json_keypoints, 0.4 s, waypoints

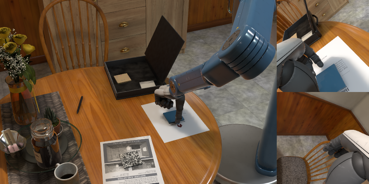R 861 -9 500, 0 0 -100, 100 0 0, 136, tips 21 -15 175, 30 148 177, 6 149 178, -18 150 173, -40 147 146. L 336 391 29, 0 -2 -100, -64 76 -1, 57, tips 21 -12 176, 22 -120 178, 9 -62 106, -14 -57 94, -30 -55 85. Camera -16 1580 1022, 33 -75 -58, -92 -39 -2
{"right": {"points": [861.2, -9.2, 620.1, 782.8, -9.5, 500.2, 939.1, -9.4, 499.9], "thumb": [21.2, -15.5, 175.3], "index": [29.9, 148.4, 177.0], "middle": [5.6, 149.2, 177.9], "ring": [-17.8, 149.7, 172.7], "little": [-39.9, 147.0, 145.9]}, "left": {"points": [335.5, 393.2, 148.9, 310.8, 420.8, 28.4, 360.5, 361.8, 29.4], "thumb": [21.2, -12.4, 176.4], "index": [21.6, -120.2, 178.0], "middle": [8.9, -61.5, 105.6], "ring": [-13.8, -57.4, 93.9], "little": [-30.4, -55.0, 84.8]}}

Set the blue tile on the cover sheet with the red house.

{"right": {"points": [861.0, -9.5, 620.0, 782.7, -9.7, 500.1, 939.0, -9.6, 500.0]}, "left": {"points": [336.4, 431.1, 273.2, 311.9, 458.6, 152.7, 361.3, 399.8, 153.8], "thumb": [21.4, -12.7, 176.4], "index": [21.4, -120.9, 178.1], "middle": [8.9, -61.6, 105.7], "ring": [-13.9, -57.2, 93.3], "little": [-30.1, -55.1, 84.9]}}
